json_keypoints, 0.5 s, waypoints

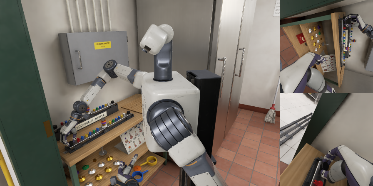R 568 -243 50, 0 1 -100, 73 68 0, 19, tips 14 30 124, 23 63 125, 6 63 125, -10 43 56, -22 42 51. L 215 -46 53, -29 -92 26, -64 38 66, 96, tips 15 12 123, 21 -106 124, 4 -106 125, -13 -107 122, -28 -104 102. Base. Camera 177 641 662, -5 -94 -34, -100 7 -4
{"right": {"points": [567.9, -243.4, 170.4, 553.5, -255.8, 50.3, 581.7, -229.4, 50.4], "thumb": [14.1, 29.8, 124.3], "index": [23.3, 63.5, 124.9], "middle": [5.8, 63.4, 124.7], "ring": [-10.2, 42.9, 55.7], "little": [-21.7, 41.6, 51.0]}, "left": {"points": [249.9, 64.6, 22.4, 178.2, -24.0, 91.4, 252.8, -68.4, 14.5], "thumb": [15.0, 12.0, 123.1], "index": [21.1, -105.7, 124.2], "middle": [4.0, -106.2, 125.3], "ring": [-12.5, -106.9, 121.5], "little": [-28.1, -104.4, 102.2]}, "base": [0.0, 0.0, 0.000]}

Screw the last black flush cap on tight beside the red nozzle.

{"right": {"points": [568.6, -242.2, 171.1, 558.5, -263.1, 51.2, 579.0, -222.4, 51.0], "thumb": [13.6, 26.0, 124.4], "index": [23.3, 66.8, 124.9], "middle": [5.8, 66.6, 125.0], "ring": [-10.2, 41.9, 55.7], "little": [-21.3, 41.6, 51.0]}, "left": {"points": [249.8, 65.1, 22.5, 178.1, -23.5, 91.7, 252.7, -68.0, 14.7]}}
